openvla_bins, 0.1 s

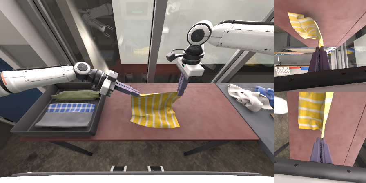R 216 6 465, 7 74 67, 0 -67 74, 2. L -4 10 471, 87 36 33, 0 -68 73, 2. Base. Head 0 49. Camera 1281, 0 -66 -75

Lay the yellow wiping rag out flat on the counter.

128 127 136 127 128 128 0 128 127 136 127 128 128 0 128 128 128 128 128
